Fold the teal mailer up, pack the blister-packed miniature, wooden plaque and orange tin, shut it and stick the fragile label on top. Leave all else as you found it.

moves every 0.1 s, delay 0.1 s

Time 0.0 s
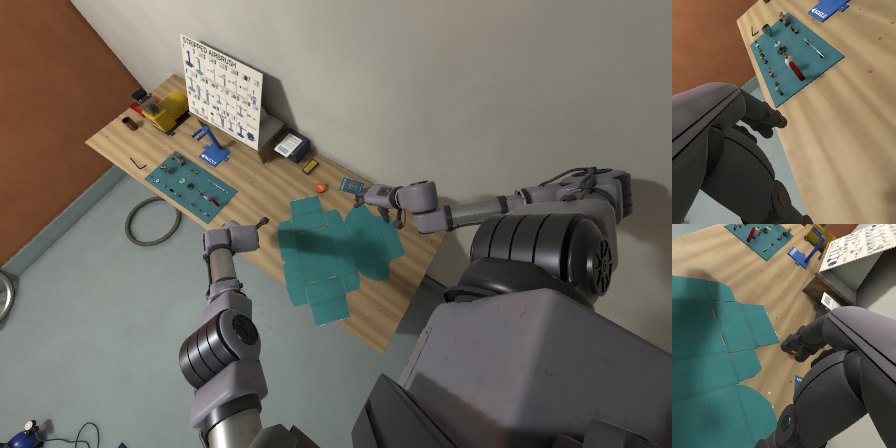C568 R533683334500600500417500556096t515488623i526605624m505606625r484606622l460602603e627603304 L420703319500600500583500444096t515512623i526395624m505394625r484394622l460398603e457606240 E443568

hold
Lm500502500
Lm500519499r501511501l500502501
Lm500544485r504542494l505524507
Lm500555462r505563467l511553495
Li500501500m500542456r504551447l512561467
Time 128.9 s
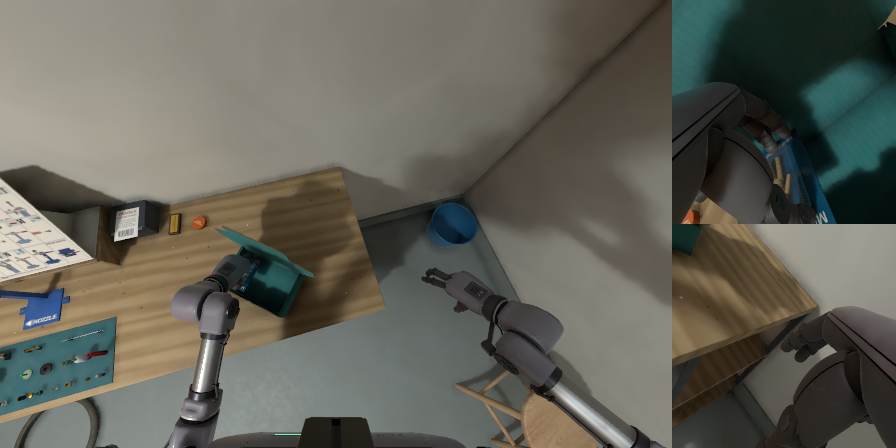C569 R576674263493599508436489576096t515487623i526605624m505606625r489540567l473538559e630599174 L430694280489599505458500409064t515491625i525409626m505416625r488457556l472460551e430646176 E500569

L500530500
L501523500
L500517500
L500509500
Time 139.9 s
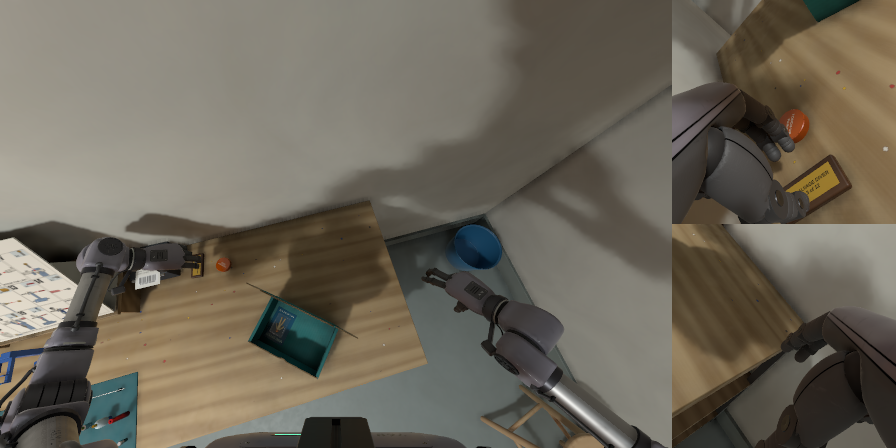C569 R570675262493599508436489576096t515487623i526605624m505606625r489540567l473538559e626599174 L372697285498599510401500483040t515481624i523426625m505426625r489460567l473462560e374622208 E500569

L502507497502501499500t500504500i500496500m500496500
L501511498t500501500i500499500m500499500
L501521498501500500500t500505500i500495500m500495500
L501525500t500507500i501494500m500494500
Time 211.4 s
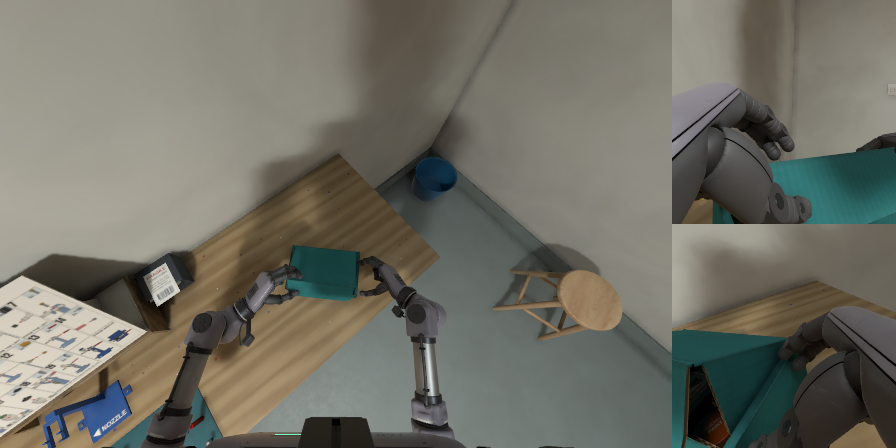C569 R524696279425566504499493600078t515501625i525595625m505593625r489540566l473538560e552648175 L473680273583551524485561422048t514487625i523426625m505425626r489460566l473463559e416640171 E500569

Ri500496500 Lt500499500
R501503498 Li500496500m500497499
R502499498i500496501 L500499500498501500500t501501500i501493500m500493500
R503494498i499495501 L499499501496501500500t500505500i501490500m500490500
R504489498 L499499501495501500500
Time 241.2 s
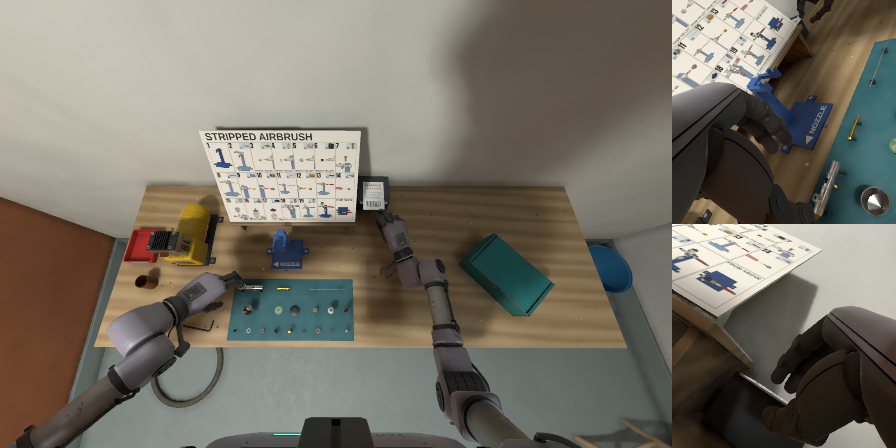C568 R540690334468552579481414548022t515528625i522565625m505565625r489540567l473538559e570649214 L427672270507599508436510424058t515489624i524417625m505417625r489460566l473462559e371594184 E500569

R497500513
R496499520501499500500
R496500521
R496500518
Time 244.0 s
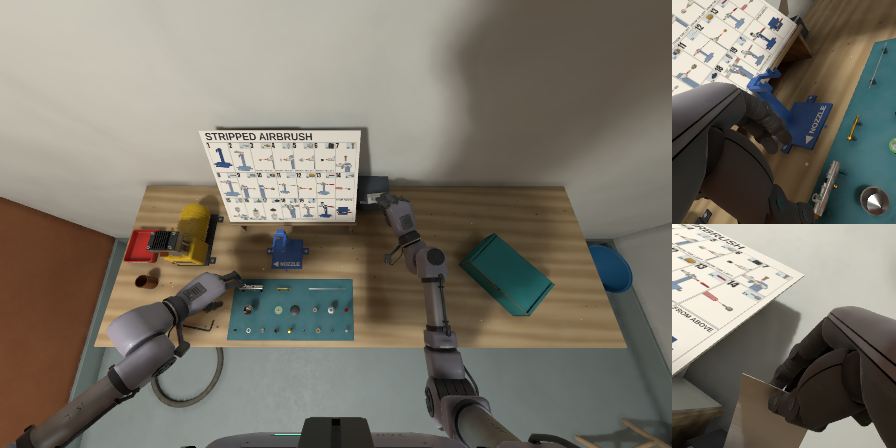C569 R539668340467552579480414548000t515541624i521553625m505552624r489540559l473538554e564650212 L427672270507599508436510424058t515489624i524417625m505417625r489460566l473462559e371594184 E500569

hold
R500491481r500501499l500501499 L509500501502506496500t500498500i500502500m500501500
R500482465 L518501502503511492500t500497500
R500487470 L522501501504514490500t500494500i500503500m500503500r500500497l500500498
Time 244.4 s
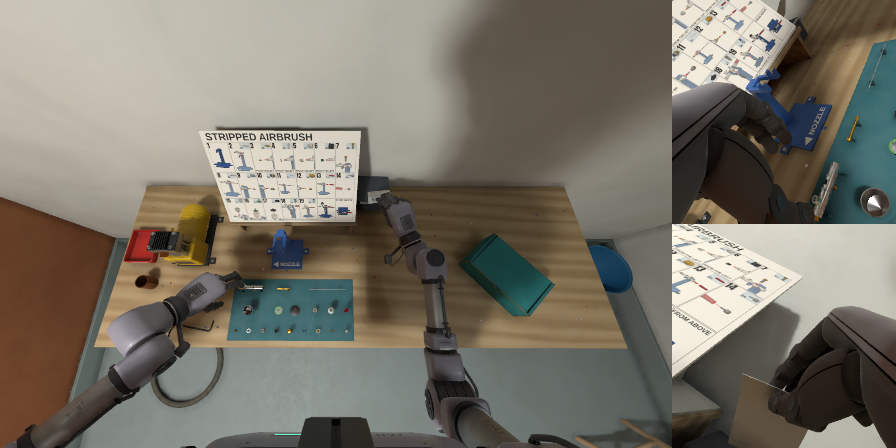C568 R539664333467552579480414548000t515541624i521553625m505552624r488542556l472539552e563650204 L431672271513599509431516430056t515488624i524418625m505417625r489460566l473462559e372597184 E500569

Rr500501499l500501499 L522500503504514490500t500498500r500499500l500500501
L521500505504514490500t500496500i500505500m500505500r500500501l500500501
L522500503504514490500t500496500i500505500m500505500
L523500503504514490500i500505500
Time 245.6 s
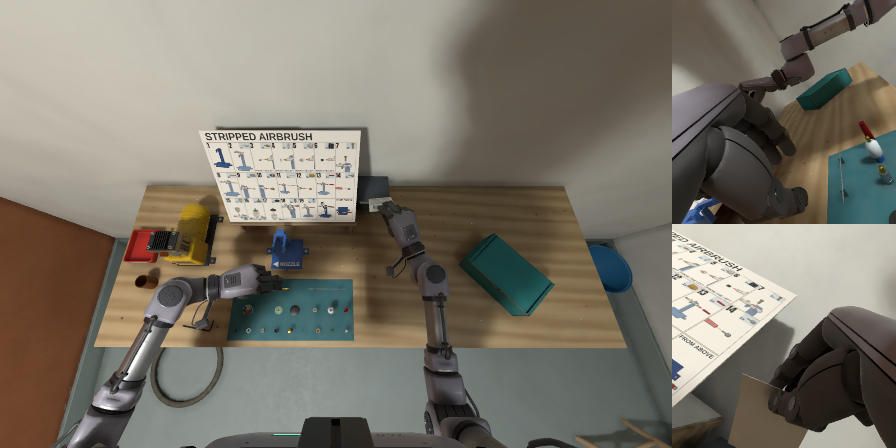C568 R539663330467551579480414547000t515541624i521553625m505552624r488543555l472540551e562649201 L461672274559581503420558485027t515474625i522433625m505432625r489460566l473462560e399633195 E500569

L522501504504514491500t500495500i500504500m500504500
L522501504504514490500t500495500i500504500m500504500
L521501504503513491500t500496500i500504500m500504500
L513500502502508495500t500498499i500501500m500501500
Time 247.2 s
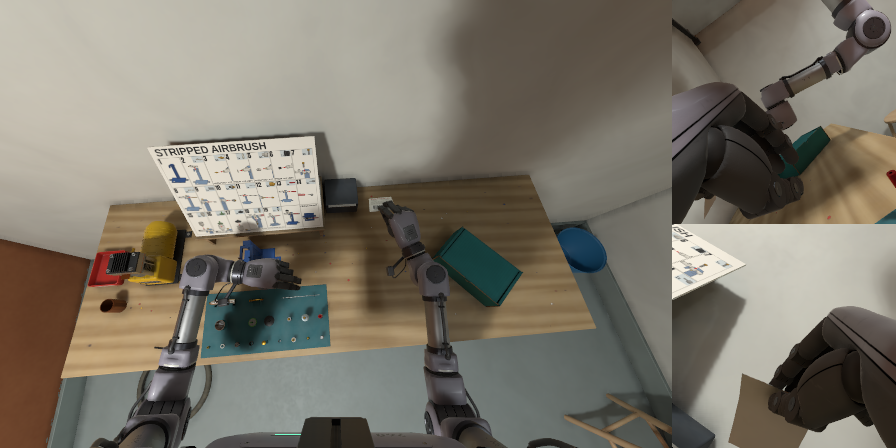C569 R548666326470551580482414548000t515541624i521553625m505552624r488543555l472540551e567652196 L480675274570571491430570509012t515467624i522440626m505440626r489460566l473462559e420647205 E500569

L501500501 B515435451
B515433450
B515433450
B515432449
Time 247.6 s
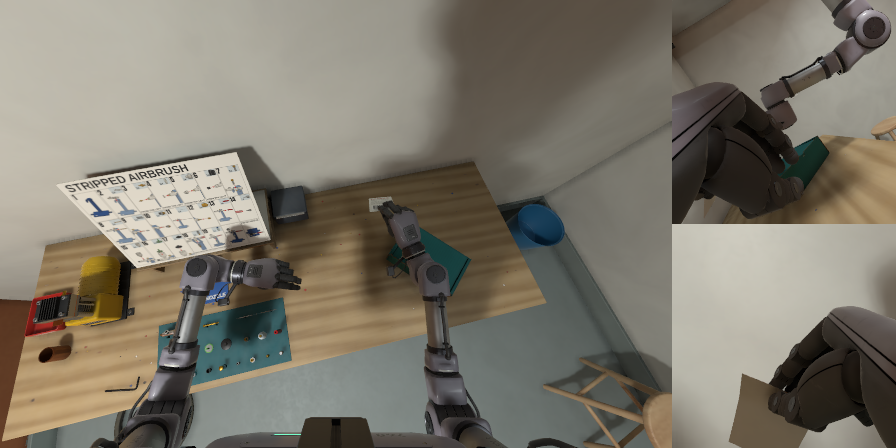C570 R553666325471551581483414548000t515541624i521553625m505552624r488543555l472540551e570652194 L484675274569571489430570511012t515467624i522440626m505440626r489460566l473462559e423647207 E500569

Rt501511496i499493497 B514434451
B513438454
B513442456
B512448460
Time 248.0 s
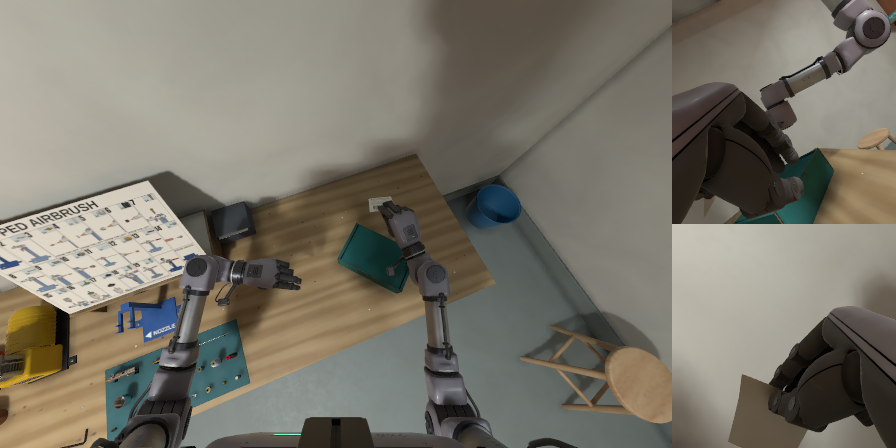C569 R552666325470551580482414548000t515541624i521552625m505552624r488543555l472540551e570652195 L484675273570571490430570510012t515467624i522440626m505440626r489460566l473462559e423647205 E500569

B511455466
B509463472
B507472479
B505481486
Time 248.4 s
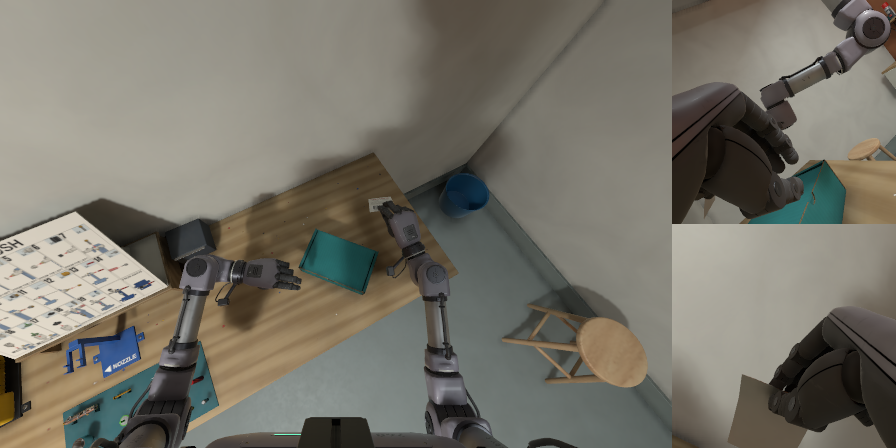C568 R545665327469551580481414548000t515541624i521552625m505552624r488543555l472540551e564652197 L477675275570571491430570509012t515467624i522440626m505440626r489460566l473462559e417646206 E500569

B502491493
hold
hold
hold
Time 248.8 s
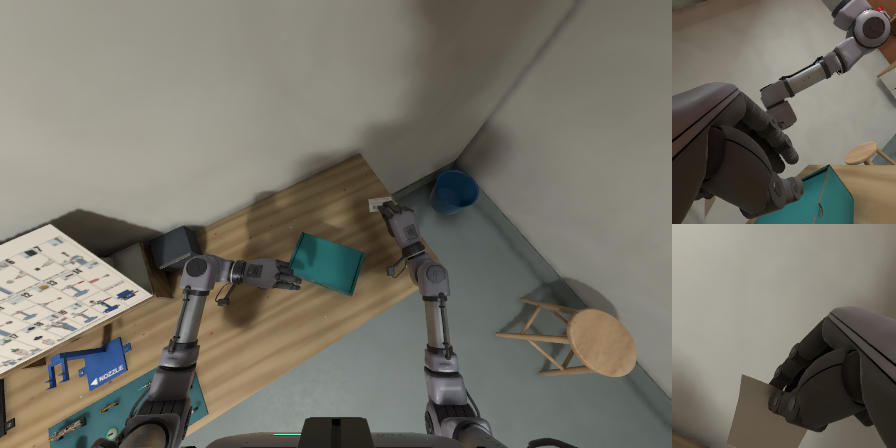C569 R535668324466551579480414547000t515541624i521552625m505552624r488543555l472540551e559654195 L469677269570571494429570506012t515467624i522440626m505440626r489460566l473462559e412648198 E500569

hold
hold
hold
R493502493501492500500 L500503519
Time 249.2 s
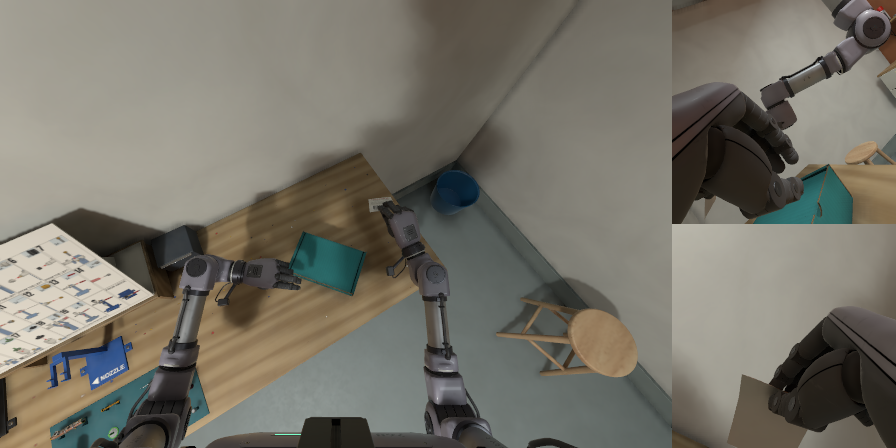C569 R535667325466551579480414547000t515541624i521552625m505552624r488543555l472540551e560654195 L469677270570571494429570506012t515467624i522440626m505440626r489460566l473462559e413648199 E500569

R486503486501485501500 L499506538
R485502484502482501500 L500507547
R483503482502480501500 L499508546
R483504482501480502500 L499508545500499500500
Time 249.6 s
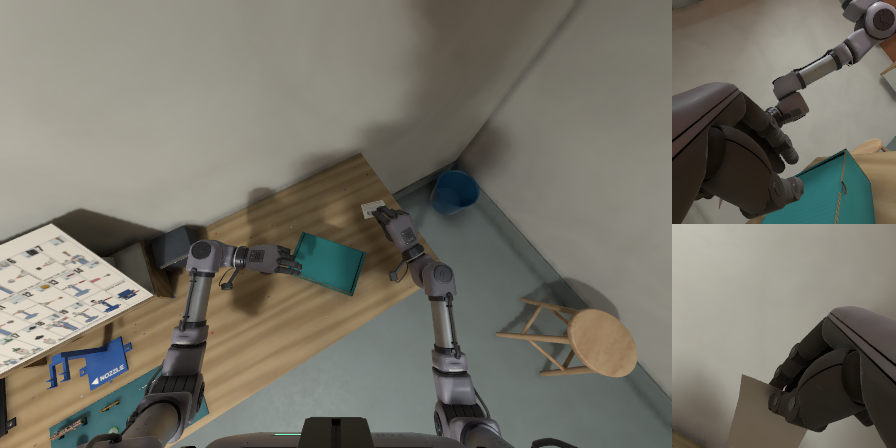C569 R529669319451550571471413540000t515541624i521552625m505552624r488543555l472540551e568653196 L469679285570571493430571506012t515467624i522440626m505440626r489460566l473462559e419650217 E500569

R483503483501480502500 L499507543
R482503483501480501500 L499504526
R482504483502481501500 L500501508
R482504482502480501500
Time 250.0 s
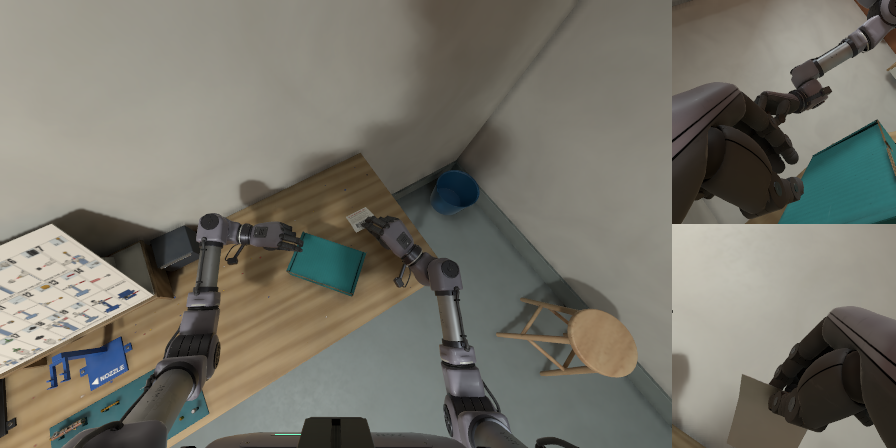C569 R520670310430547554462412528000t515541624i521552625m505552624r488543555l472540551e570653200 L469682299571570494430571506012t515467624i522440626m505440626r489460566l473462559e423649229 E500569

R482504483501480502500
R482503484501480501500
R481504483501480501500
R481504484501481501500
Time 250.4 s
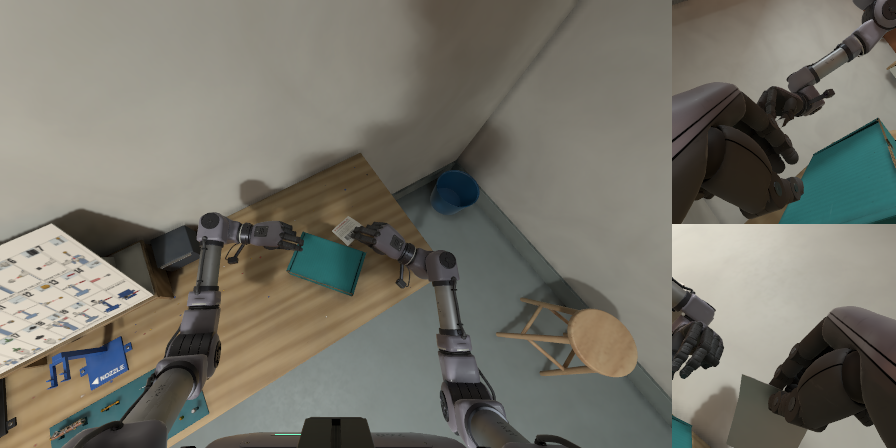C569 R512672302417545533458410514000t515541624i521552625m505552624r488543555l472540551e567654207 L469682299570571494430571506012t515467624i522440626m505440626r489460566l473462559e423649229 E500569

R482503484501481501500
R481503484502480501500
R481504484502480501500
R481503484501481501500
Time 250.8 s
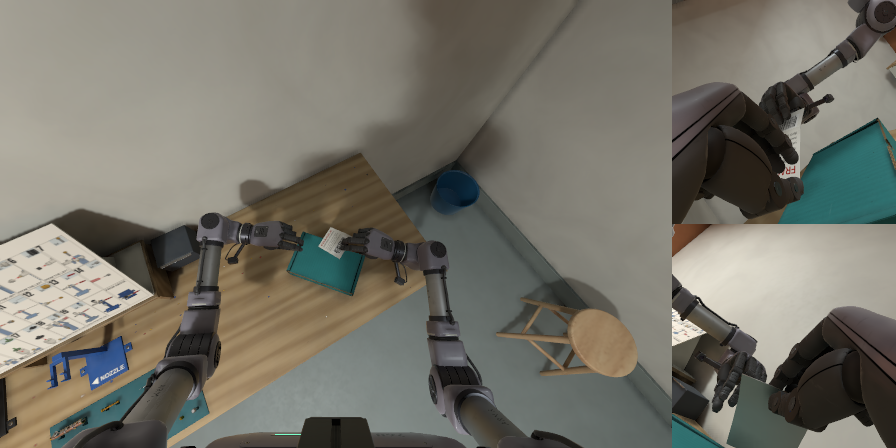C569 R503673294410542509457410500000t515541624i521552625m505552624r488543555l472540551e561654215 L469682299570571494430571506012t515467624i522440626m505440626r489460566l473462559e423649229 E500569

R482503485501482501500
R489502491501488500500
R496500497
hold
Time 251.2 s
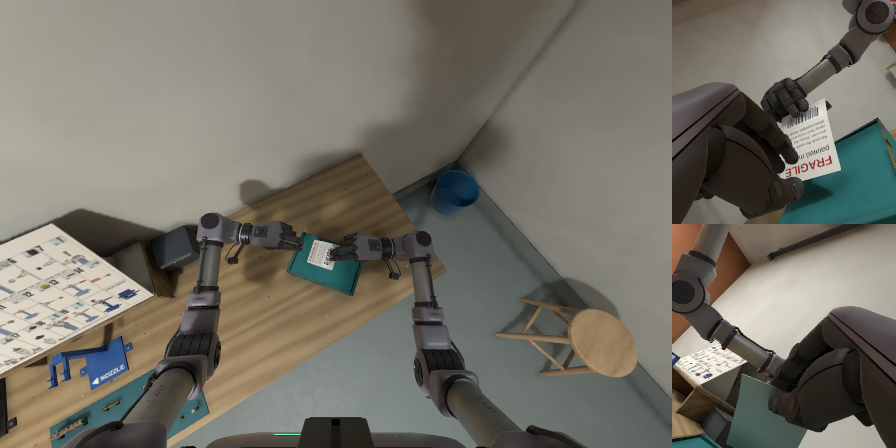C569 R499674289409542495459409491000t515541624i521552625m505552624r488543555l472540551e556653221 L469682299570571494430571506012t515467624i522440626m505440626r489460566l473462559e423649229 E500569

hold
hold
hold
L499500500
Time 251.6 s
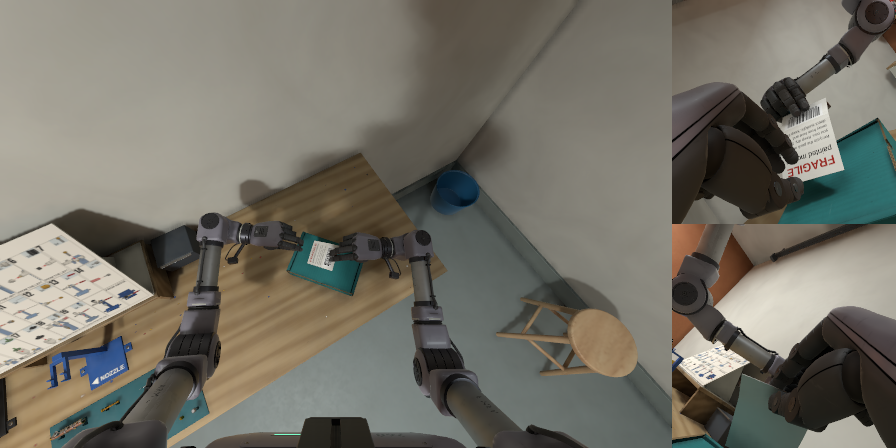C569 R499674289409542494459409492000t515541624i521552625m505552624r488543555l472540551e556653221 L469682299570571494430571506012t515467624i522440626m505440626r489460566l473462559e423649229 E500569

R499500500
hold
hold
hold
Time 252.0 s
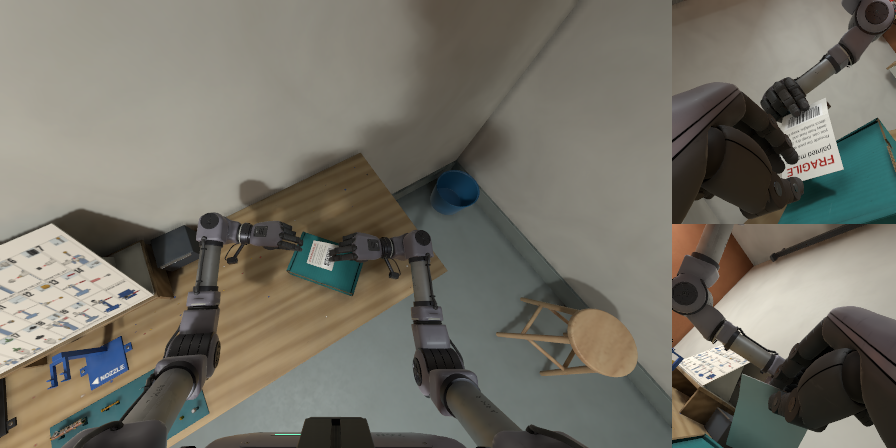C569 R498674289409542495459409492000t515541624i521552625m505552624r488543555l472540551e556653221 L468682299570571494430571506012t515467624i522440626m505440626r489460566l473462559e422649229 E500569

R499509501
R499518502 L501500500
R502520500500501501500 L509502498
R507518498501501502500 L519503495
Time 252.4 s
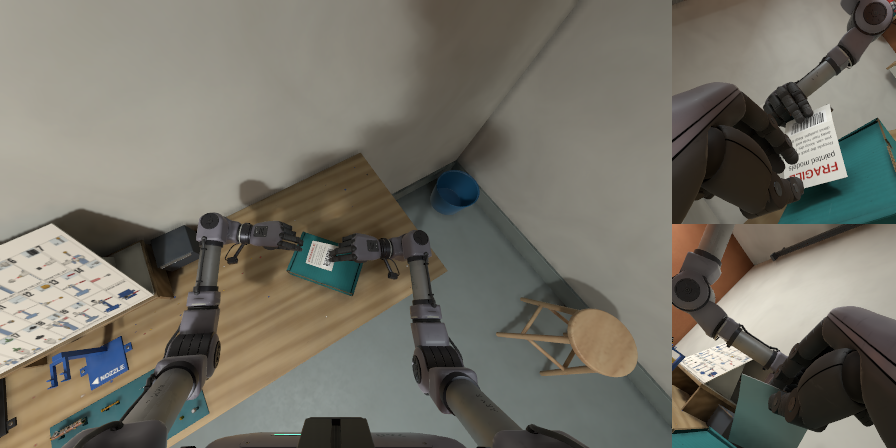C569 R498679289409541495459409492000t515541624i521552625m505552624r488543555l472540551e556653223 L470682299570571494429571506012t515467624i522440626m505440626r489460566l473462559e424649228 E500569

R511518496501500503500 L524505493500501500500
R511519497501500504500 L524506493
R509520498502500505500 L522507493
R507520497502500505500 L521508492
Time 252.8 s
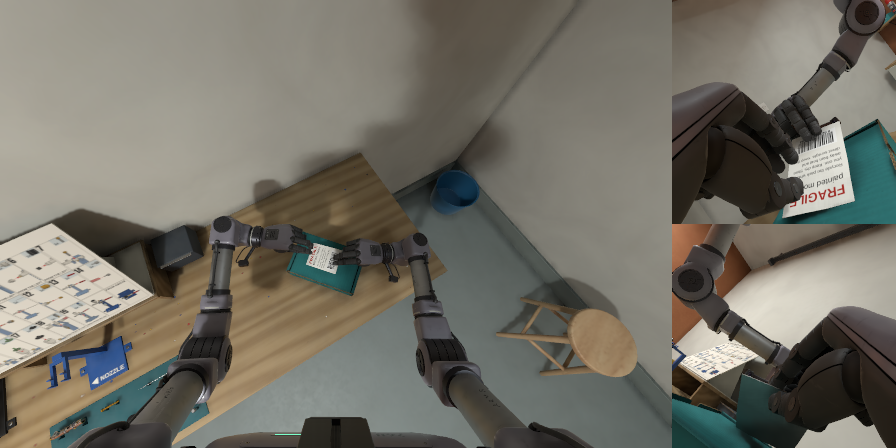C569 R502687288407536496465407490000t515541624i521552625m505552624r488543555l472540551e559651228 L480685296570571494430571506012t515467624i522440626m505440626r489460566l473462559e432651226 E500569

R504512498501500504500 L517511494
L512513496
L506515497
Rt501508498i500495498m500496498 L503515499
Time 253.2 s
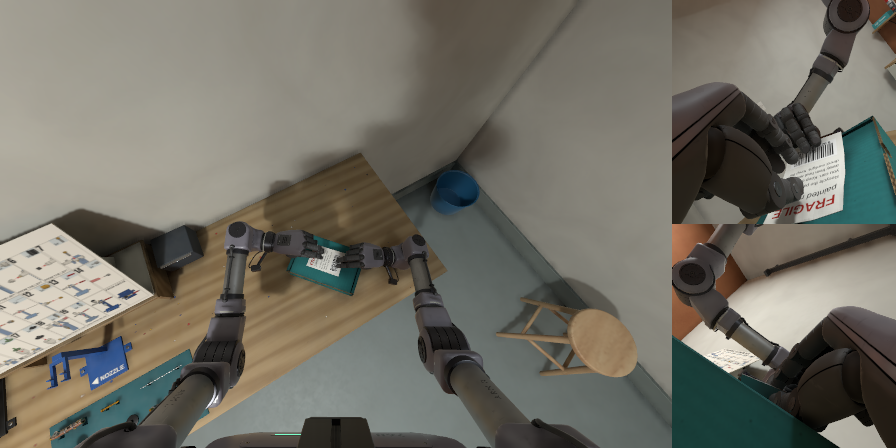C569 R503690288405532496469406489000t515541624i521552625m505552624r488543555l472540551e559650232 L485690294570571494430571506012t515467624i522440626m505440626r489460566l473462559e437652225 E500569

Rt500503499i500498499m500499499 L501510500
Rt500499500i500500499m500501500
Ri500501500 Lt499506503
Rt500499500m500501500 Lt499508503
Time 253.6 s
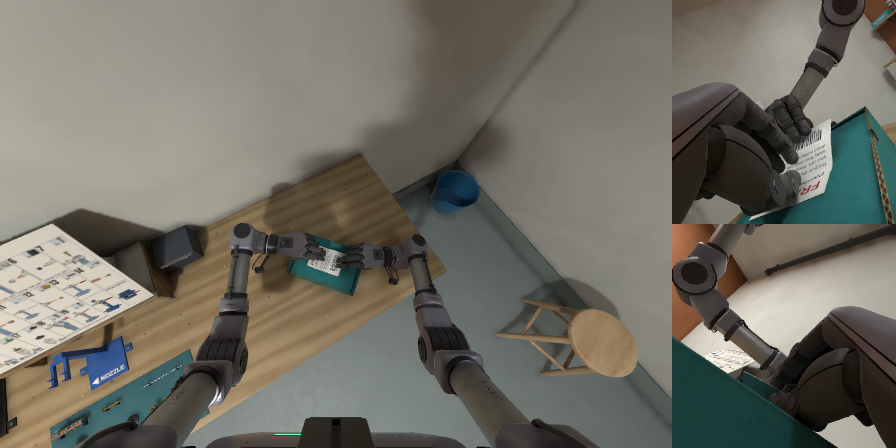C569 R503690288405532496468406489000t515540624i521554625m505552624r488543555l472540551e559650231 L485692294570571494430571507006t516461622i522440626m505440626r489460566l473462559e437652225 E500569

Rt500499500i500501500m500502500 Lt498509503
Rt500497500i500503500m500504500 Lt498511503
Rt500492500i501507500m500507501r500499503l500499502 Lt498512503
Rt500490500m500506501r500498506l501498505 Lt498514503
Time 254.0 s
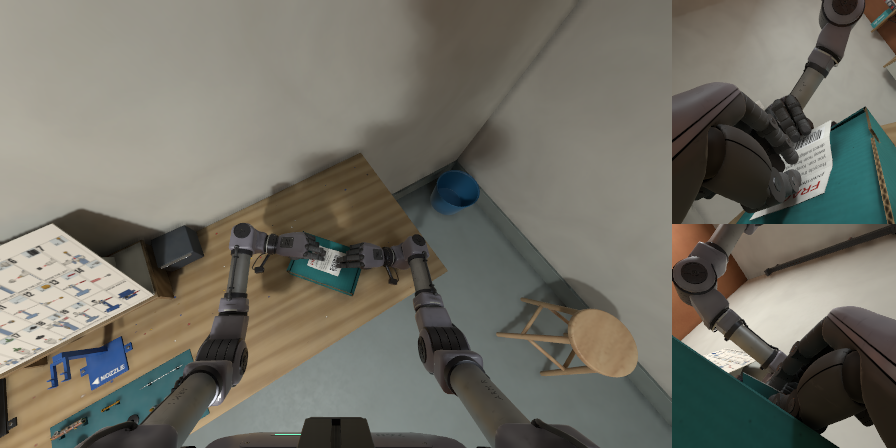C569 R503690288405532496468406489002t515539624i521556625m505555624r488543556l472540551e559650231 L485692294570571494430571507006t516461623i522440626m505440626r489460566l473462559e437652225 E500569

Rt500489500m500505501r500497507l501498506 Lt497515503
Rt499489501r500499506l500499505 Lt497516503
R502503499500499500500t499489501r500500505l500500504 Lt497517503
R504503498t499488501 Lt497518503
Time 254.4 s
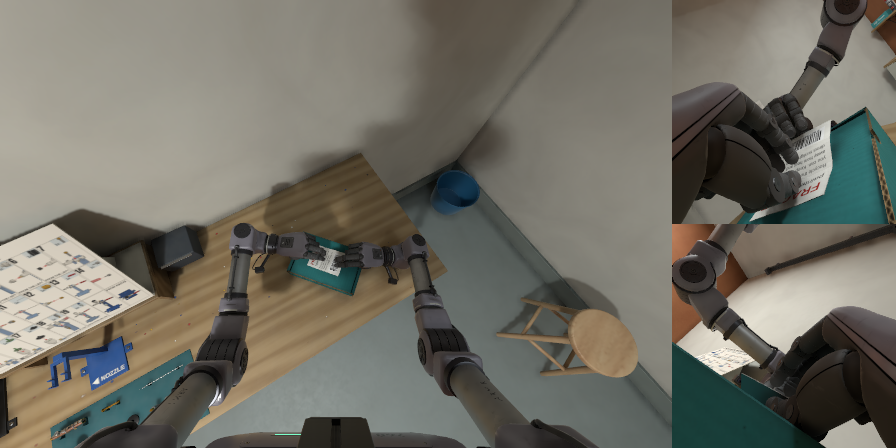C569 R503690288406533497467406489011t516536623i522561625m505561625r489540563l473538557e559651230 L486692294570571494430571507007t516461623i522440626m505440626r489460566l473462559e437652225 E500569

R508500497t498488501 Lt497519503
R514497495 Lt497519503
R522497492500500501500t499492501 Lt497520504
R526499489499502500500t500495501 Lt497521504
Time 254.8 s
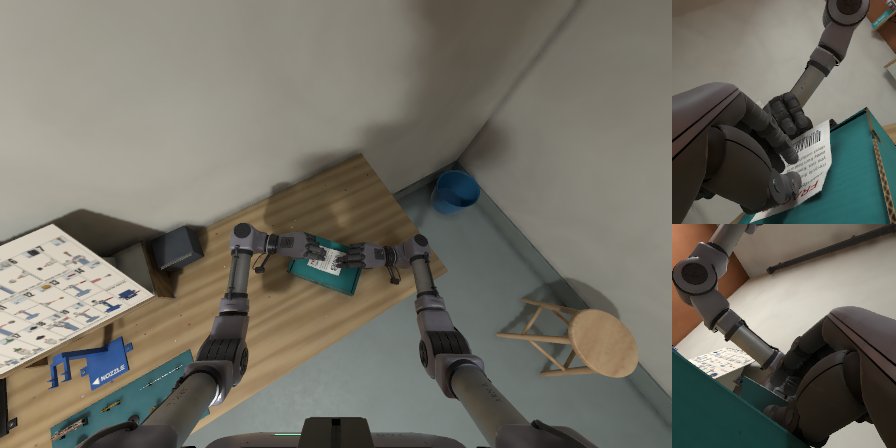C569 R506688287406534496467406489019t514527624i522561625m505561625r489540566l473538559e562651227 L486692294571571494430571507008t516463623i522440626m505440626r489460566l473462559e437652225 E500569

R525499488498507497500t500498501 Lt497521503
R522499489496512493500t501500501 Lt497522503
R519499489495515491500t501501501 Lt496523502
R516498491495516491500t501505500
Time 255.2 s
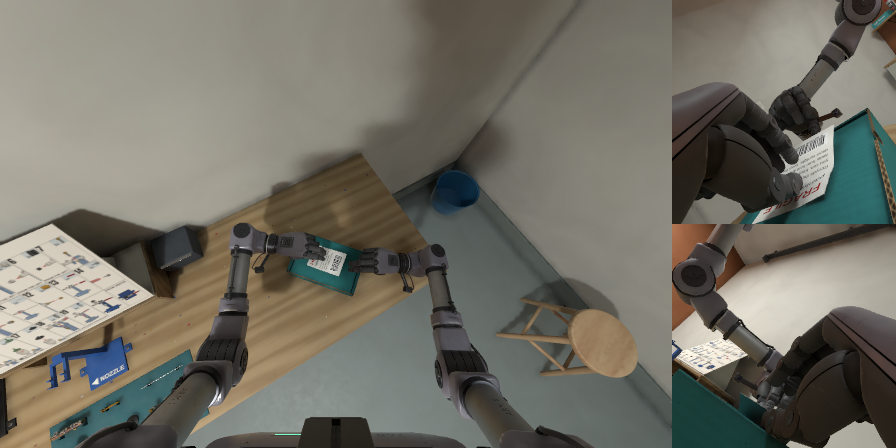C569 R517688283410543509457410499021t514526625i522561625m505561625r489540566l473538559e571653211 L486691294571570494430571507009t516463624i522440626m505440626r489460566l473462559e437652225 E500569

R514498491495516491500t501506499 Lt497524503
R513499492495516491500t500505499 Lt497524503
R508508494496513493500 Lt496525503
R503518497498510495500t500502500
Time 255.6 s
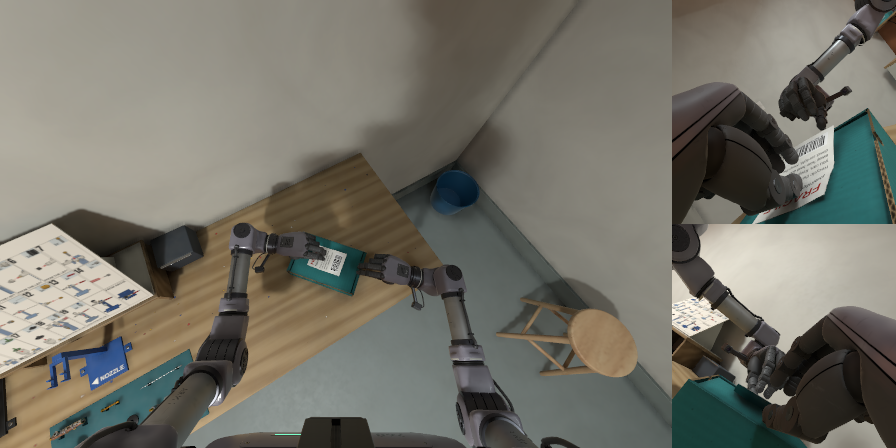C569 R523690280420555524447417516015t515531624i522561625m505561625r489540566l473538559e578651195 L486691294571570494430571507010t515464624i522440626m505440626r489460566l473462559e437652225 E500569

R494522501499505497500 Lt496525503
R489521503 L500505499500500500500t496526503
R491513503 L507505496499500497500t496527502
L516505493499500494500
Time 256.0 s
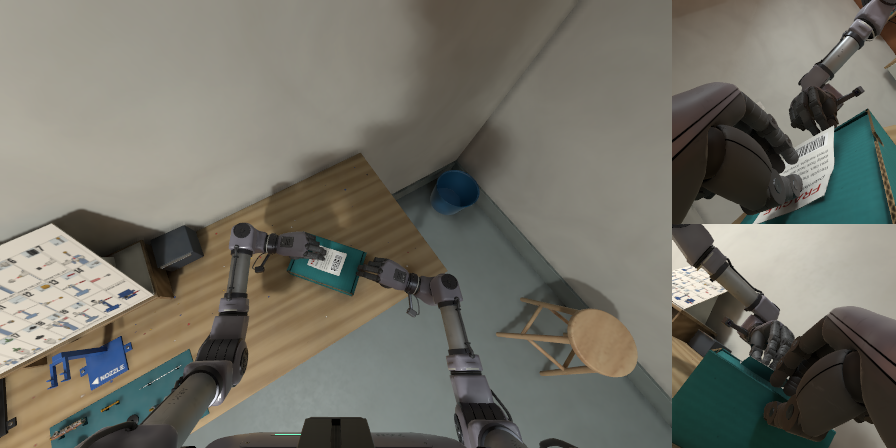C569 R520697281422557527446418519016t515532625i522562625m505563625r489540566l473538559e573652196 L486691294571570494430572507010t515465624i522440626m505440626r489460566l473462559e437652225 E500569

L522507490499500492500
Rm500498500 L525507489499500492500
Ri500498500m500497500 L526508488499500493500t499523503
L525508488499499494500t500522503
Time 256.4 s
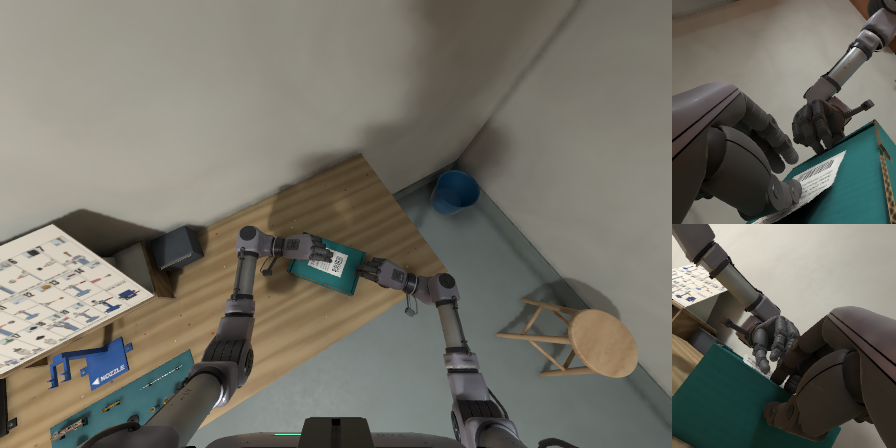C569 R520697281423557527446418519016t515532624i522563626m505563626r489540566l473538559e573652196 L496690291579561493439579507014t513468624i522440626m505440626r489460566l473462559e443653224 E500569

Rm500496499 L525508488499499495500
Ri500497499 L523507488498500496500t501522502
L505507495499500499500t501522502
L485507502499500503500
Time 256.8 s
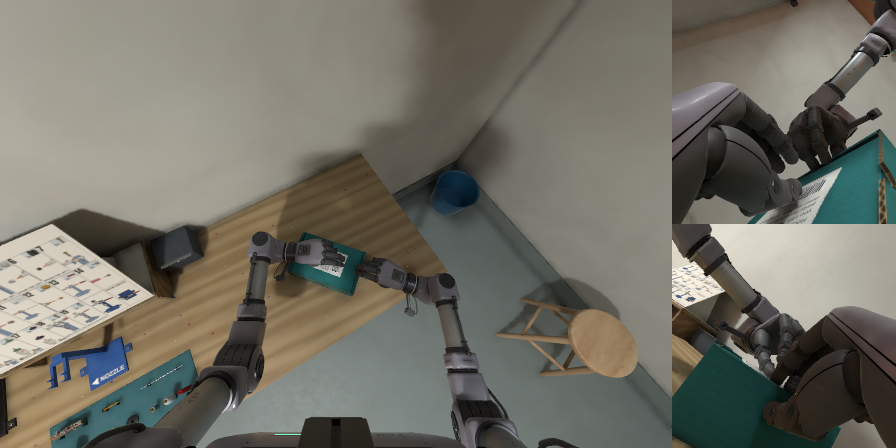C569 R520697281423557527446418519015t515532625i522562626m505563626r489540566l473538559e573652196 L503690288582557493443582506013t513468625i522440626m505440626r489460566l473462559e447653222 E500569

Rm500495498 L473506507500500506500t501521502
L468504509500500507500t499523502
Ri500497499 L470504508500500507500
Ri500496499m500494498 L472504508500500506500
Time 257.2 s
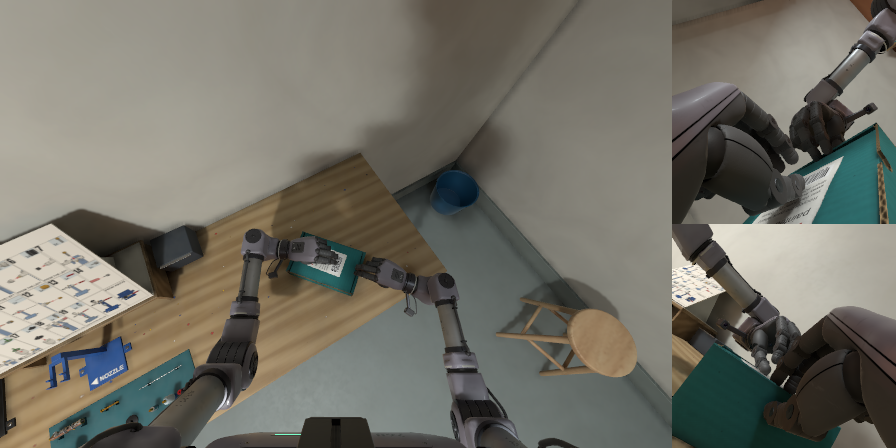C569 R520697281423557527446418519015t515532625i522562626m505563626r489540566l473538559e573652196 L493691291577563493437578506011t518465624i522440626m505440626r489460566l473462559e440652225 E500569

L473504508501500506500t496523503
L474504507501500506500t495523503
L482504504500500505500
Rt500500499m500493497 Lt494524502
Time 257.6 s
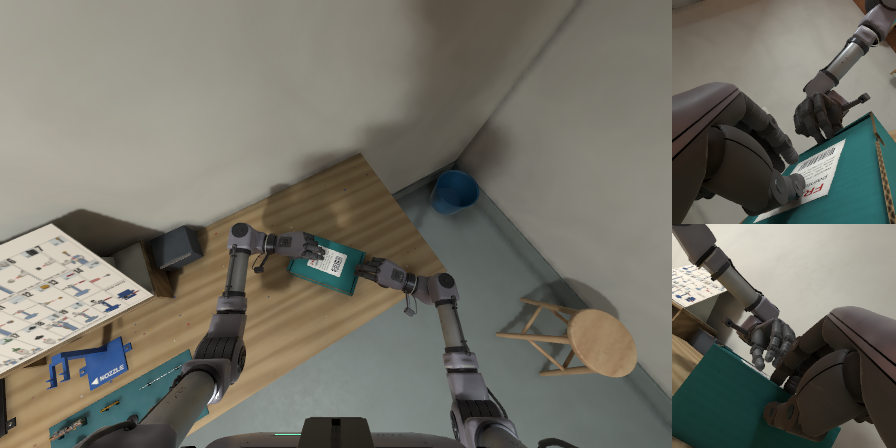C569 R520697281423557527446418519015t515532625i522562625m505563626r489540566l473538559e573652196 L483691295572569494432573506010t517465624i522440626m505440626r489460566l473462559e434651227 E500569

hold
Lt494524502
L498503499
Rt500502499m500496498 L497491499
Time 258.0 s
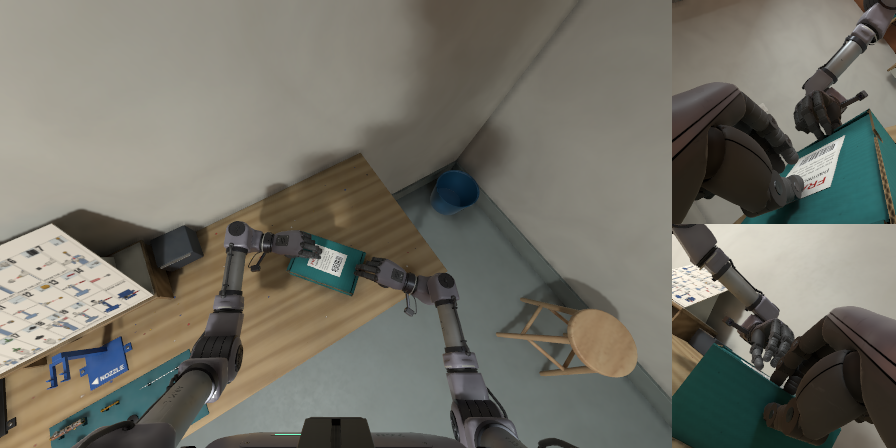C569 R520697282423557527446418519016t515531624i522561625m505562625r489540566l473538559e573652196 L483691295572569493431572506012t516466624i522440626m505440626r489460566l473462559e434651227 E500569

R500500498t501506499i500496499r500500498l500500498 L494479499t494525502i500498500m500498500
R502490497r500500497 L484476499t496520501i500497500m500497500
R506478495t501504499i500497499m500497499r500500498 L475478499t501499500
R508474492t500499500i500501500m500502501r500500501l500500501 L470481498t504487499i500495500m500496500
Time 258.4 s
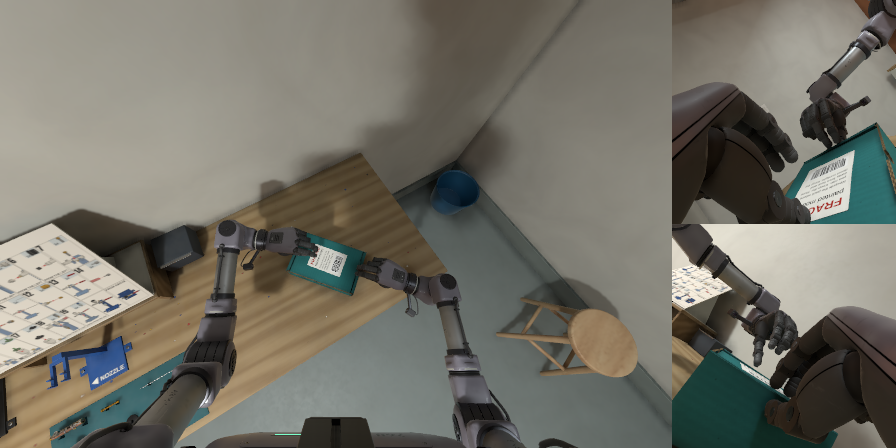C569 R522691280423558527445418519008t516536623i521558624m505559624r489540563l473538557e575652193 L475681295571570494430572506035t511487626i522437626m505437626r489460566l473462559e428651224 E500569

R508477487t499494501i501506501m500505502r500500503l500500502 L469483498t504505500i501495500m500495500
R508481485t499491501i501508501m500507501 L469485498t503488499i500498500m500497500
R508481485t500495501i500504500m500503500 L469485499t501491499i500499500m500498500
R507480485t500494501i500505500m500504500 L469484499t501491498i500496500m500496500
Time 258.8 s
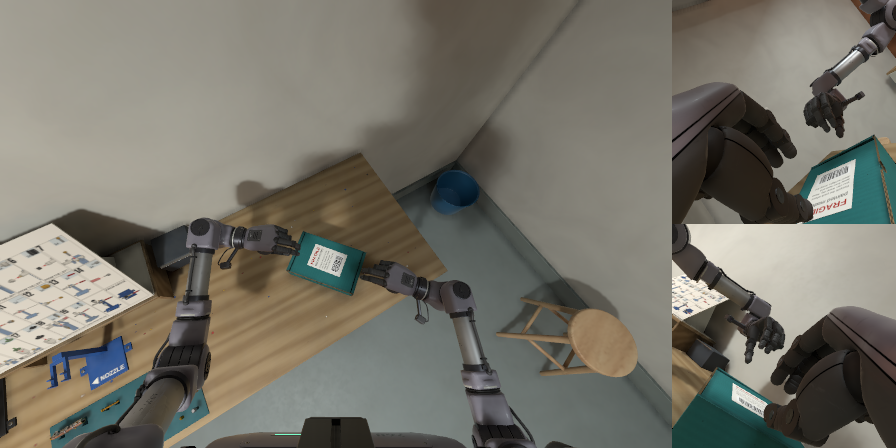C569 R525682274423558527445418519022t515528624i522565625m505565625r489540566l473538559e583648185 L461674294571570494431572506028t515476625i522434626m505433626r489460566l473462559e415647223 E500569

R507481485t500498500i500501500m500501500 L470484498t500496499i500499500m500499500
R508482486t500496500i500505500m500505500 L469485498t500502500i500496500m500497500
R508481485t500499500i500501500m500501500 L471486499t500506500i501494500m500495500
R507481485t500496500i500504500m500504500 L482491500
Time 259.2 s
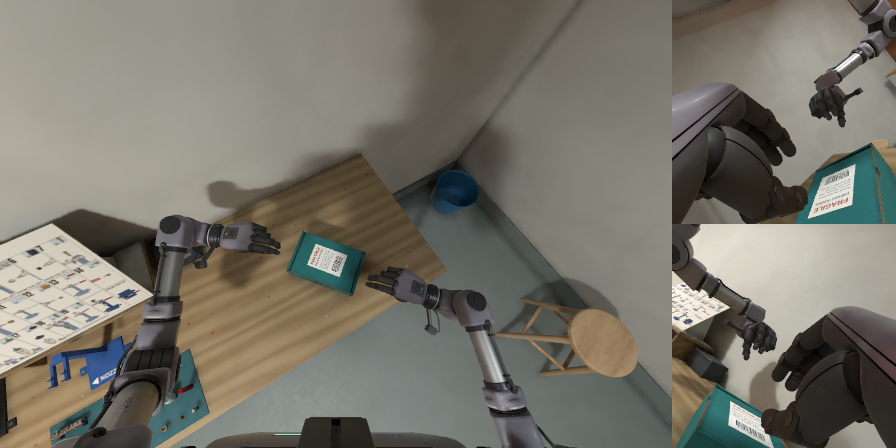C569 R528675268423558527445418519029t515525624i522569625m505569625r489540566l473538559e593642179 L450668293571570494431572506033t515477625i523429626m505430626r489460566l473462559e402642222 E500569

R507483486t500494500i501506500m500506500 L494497500m500496500
R505489491
hold
Ri500501500
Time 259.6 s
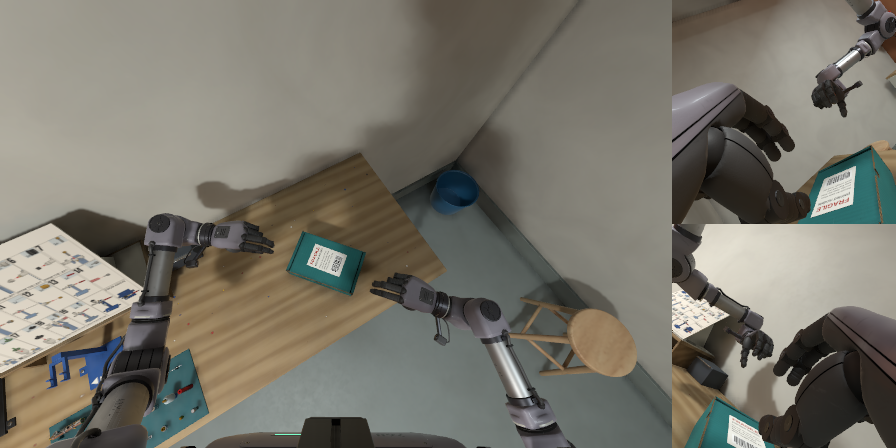C569 R530670264423558527445418519040t515520624i523574625m505574625r489540566l473538559e599637176 L449667293572570494431572506041t515481625i523425626m505426626r489460566l473462559e401641222 E500569

hold
hold
L500500500
hold
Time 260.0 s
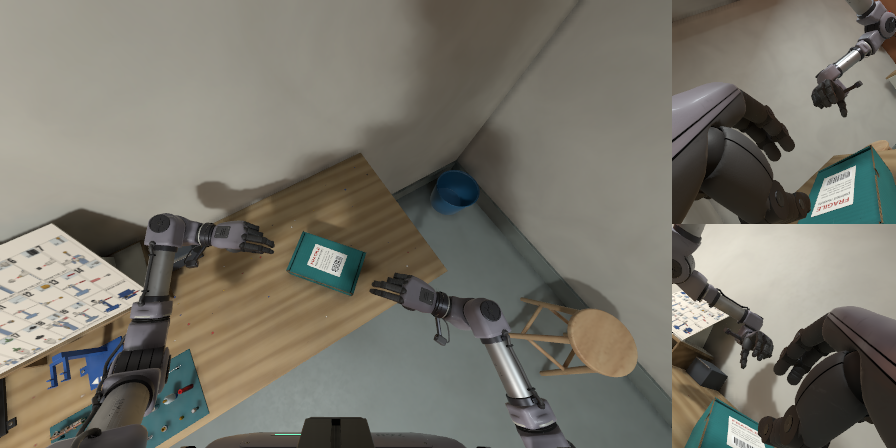C569 R530670264423558527446418519040t515519624i523575625m505574625r489540566l473538559e599637176 L449667293572570493431572506041t515481625i523425626m505426626r489460566l473462559e401641222 E500569

hold
hold
hold
hold
